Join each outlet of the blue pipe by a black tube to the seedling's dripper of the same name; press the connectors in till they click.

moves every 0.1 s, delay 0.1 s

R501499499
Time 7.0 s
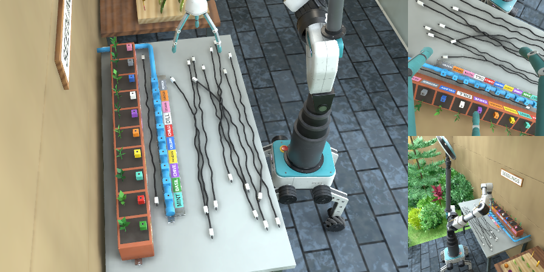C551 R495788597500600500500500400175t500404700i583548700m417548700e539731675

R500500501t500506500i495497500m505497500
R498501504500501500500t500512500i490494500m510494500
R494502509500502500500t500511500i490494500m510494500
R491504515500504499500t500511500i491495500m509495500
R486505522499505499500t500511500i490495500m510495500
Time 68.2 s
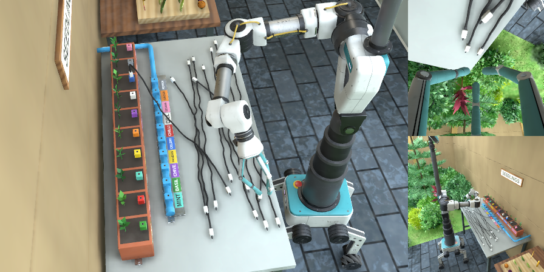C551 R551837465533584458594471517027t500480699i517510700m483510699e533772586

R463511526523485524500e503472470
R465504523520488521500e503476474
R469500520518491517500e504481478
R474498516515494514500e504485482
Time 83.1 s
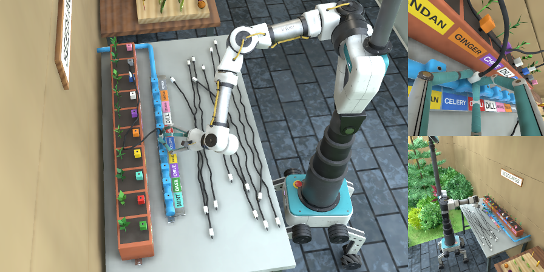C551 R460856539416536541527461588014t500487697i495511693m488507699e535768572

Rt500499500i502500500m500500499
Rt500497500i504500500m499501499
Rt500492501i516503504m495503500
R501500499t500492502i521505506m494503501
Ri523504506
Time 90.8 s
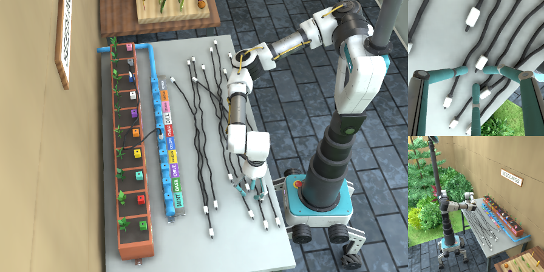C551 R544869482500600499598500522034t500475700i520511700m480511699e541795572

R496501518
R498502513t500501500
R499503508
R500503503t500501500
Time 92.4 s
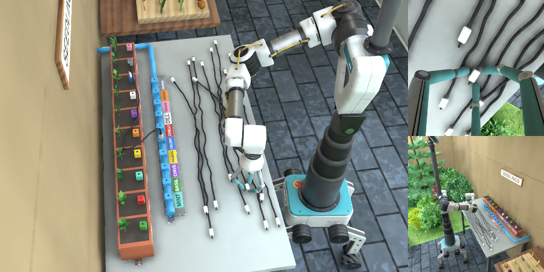C551 R542869489500600500598500521028t500480699i518510699m482510699e540796578

Rt500504500i496498500m504498500
Rt500504500i496498500m504498500
R500500499499500500500t500499500i496498500m499500500
R500501501493498499500t500506498i492495497m507495497
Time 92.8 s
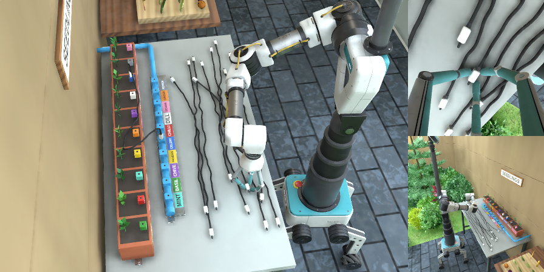C551 R542869489500600500598500521019t500484700i514508700m486508699e540796578

R500502503486497497500t500520492i477486489m524486489
R500502505481493497500t500533486i464478480m537479480
R500502506478490497500t500536483i469476480m530477481
R500503506478486499500i472475481m528475482
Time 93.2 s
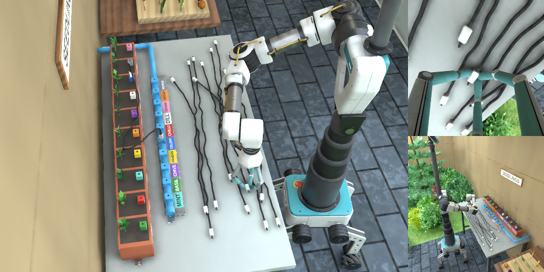C551 R542870489503599487597501525007t500486698i504507696m496507696e541799588

R500503505477483500500t500533485i468476479m532477479
R500504504477479503500t500533486
R499505504476476506500
R499506504476473510500
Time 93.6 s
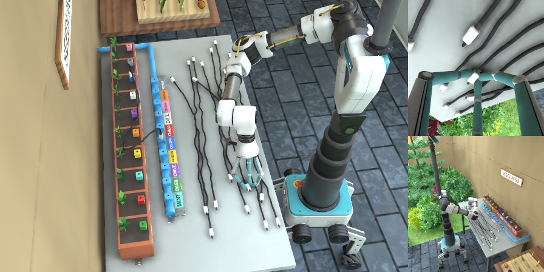C551 R542870489509592461590509542007t500487697i502508696m496507696e545806606

R499507504475471514500
R499508503474469519500
R499508503474469521500i472476481m535477479
R499505501481478516500
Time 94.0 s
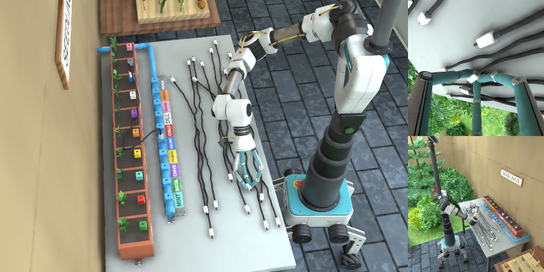C551 R542870490513578439568537563008t500487698i498508694m493506697e553814620

R500501499490489509500i478477484
R500491498i482478486
R501480498
R501470498t500530488i481479486m536482481
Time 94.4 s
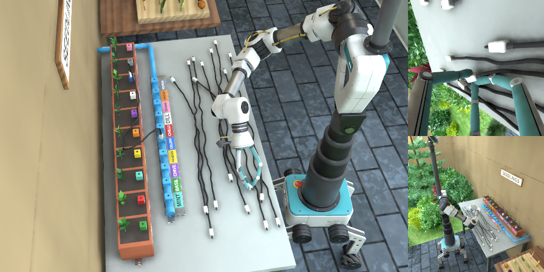C551 R542869490515570430549556567010t500487698i494507693m489504697e558817625

R501469499t500523492i489484492m528486487
R501478499
hold
hold
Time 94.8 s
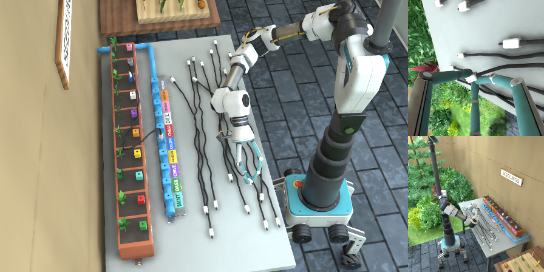C551 R542860490515570430549557566010t500486698i495507694m490504698e555814626

R501499499
hold
R501499499
R499494500502499502500
R496486500504499504500
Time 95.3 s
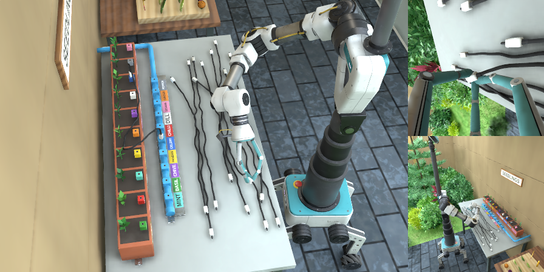C551 R542859489515569430549557566010t500486698i495507694m490504698e555813626

R492472501507499507500
R489461502510499509500
R486448504514499512500t500525490i486482490m530485484
R483441504517499514500t500528488i482480487m534483481
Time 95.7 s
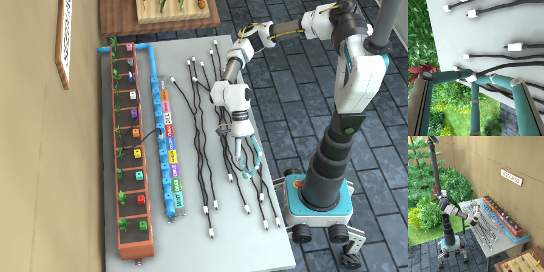C551 R539851491511575435544555571010t500486698i495507694m490504698e550806624

R481436505518499516500t500531486i479478484m538480478
R481435505518498516500t500533486i477477483m540479477
R480437505519498516500
R478440506519498516500t500532486m540479476
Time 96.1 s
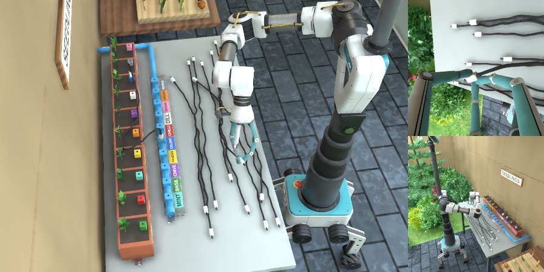C551 R531831494497587451534547582010t500487698i495507694m490504697e538784616

R472450508519499516500t500529488i481479486m537481479
R464461512519499517500t500522493i489483492m529486486
R453476517520499518500t500522492
R444488520521498518500
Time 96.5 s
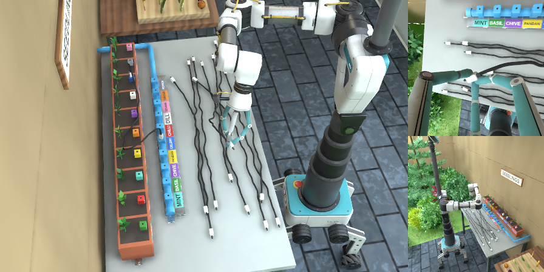C551 R522814497482593469525535590010t500486698i495507694m490504697e533761606

R437498522521498518500
R434502523521498519500
R432505524521498519500t500525491i486482490m531485484
R433505525521498519500t500528489i482480487m535483481
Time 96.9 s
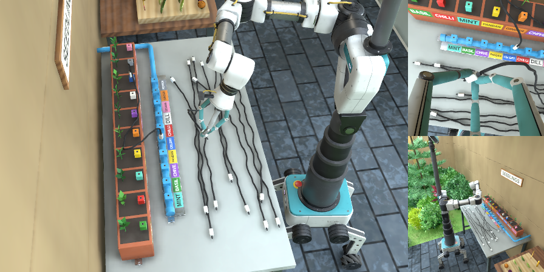C551 R497810507460591495517513598010t500486698i495507694m490504698e533750600

R433506525520499519500t500531486i479478484m539480477
R434506524520498519500t500533486i477477483m541479476
R434507524520498519500t500532486
R436508523520498519500
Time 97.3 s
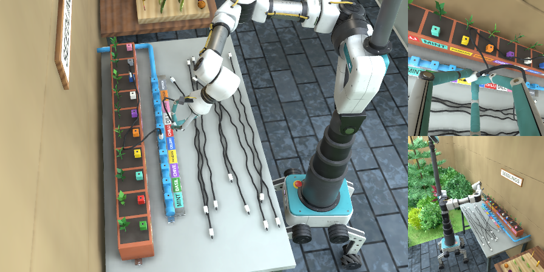C551 R472812518440579515514492599010t500486698i495507693m490504697e533746594

R441511522519498518500
R448515519517498516500
R459520515515498513500
R470525512512499511500
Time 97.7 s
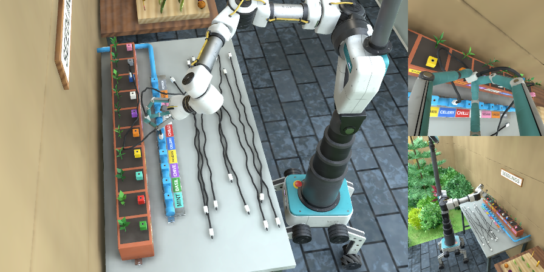C551 R449814527425559530516472595010t500486698i494507693m490504697e533747586

R480526507509499509500
R487525505507499508500t500528488i481479486m538481478
R492519502505499506500t500521493i489484492m530486485
R496514501504499504500
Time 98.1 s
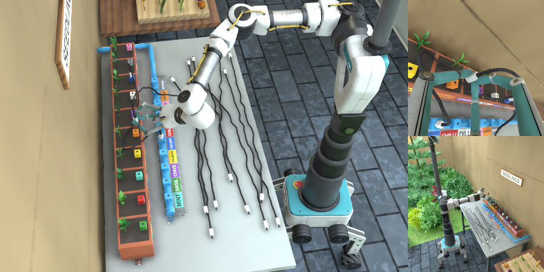C551 R439822531419546536519462591010t500486698i495507693m490504697e533754580

R499507500t500522492
hold
hold
hold
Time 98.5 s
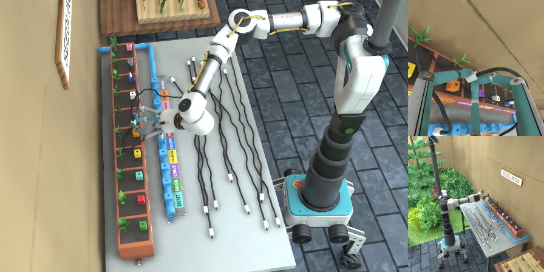C551 R437825532417542537519460590010t500486699i495507694m490504698e533756578

hold
R502507500501500501500
R502514501501500502500
R502518501
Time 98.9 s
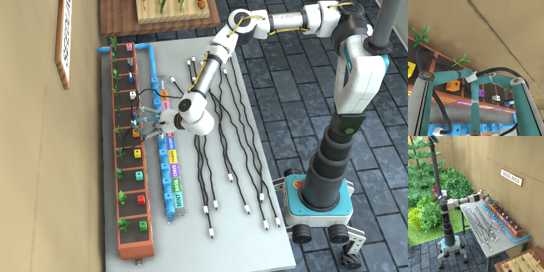C551 R437826532417541537519460590010t500486699i495507694m490504698e533757578

R501514500
R502510499
R502508499t500525490i487483491m529486486
R501506499
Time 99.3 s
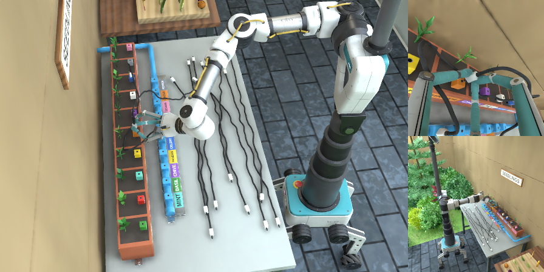C551 R438832532416540537520460589010t500486699i495507694m490504698e534760577

R501506499
R501507499t500527489i485482490m531484485
R501508499t500530488i481479487m534482482
Rt500533486i478477484m538480479
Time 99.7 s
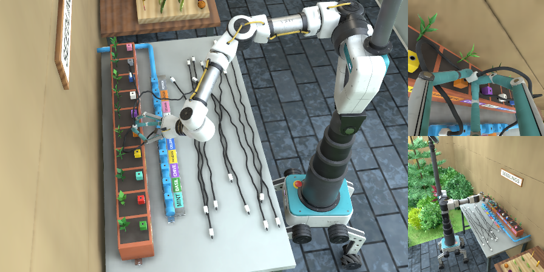C551 R438833532416540537520460589009t500486698i495507694m490504698e534762577

R501506500t500534484i476476482m540478477
hold
Rt500534485
hold
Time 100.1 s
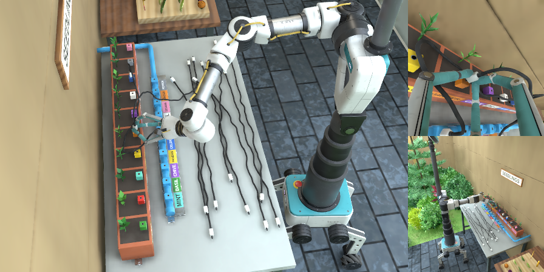C551 R437834532416539537520460589009t500487698i495508694m490505698e534762576

hold
R501506499502500499500t500539481i470472477m546474471
R501509499504500498500t500547474i461467466m555469459
R501511499t500548473i460466465m557468458
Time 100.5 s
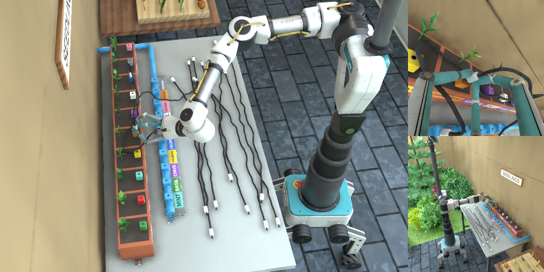C551 R437834532416539537520460589009t500488698i494508694m490505698e534763576

R501512500i460465464m557468457
R501514500
R501516500
R501517501
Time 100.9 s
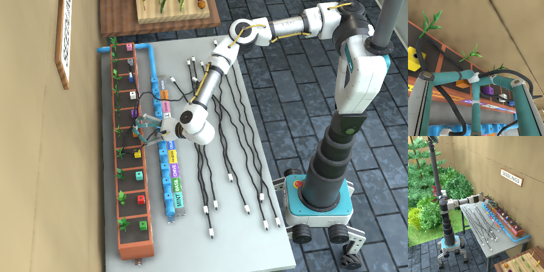C551 R437835532416538538520457588010t500489696i494509693m490506697e534764574

R501515501
R502515501
hold
hold
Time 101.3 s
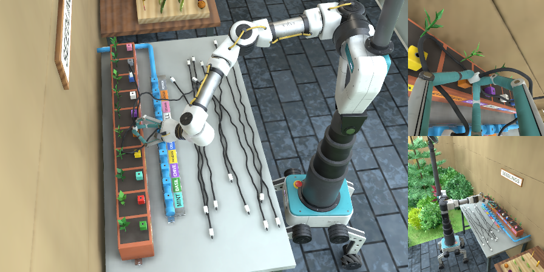C551 R437836531416538538520457588010t500490696i494510693m490507697e534765573

hold
hold
R501507500t500543477i462465467m555467460
R500500500t500540480i466467471m551469465
R500497499t500537482i469469475m548471469
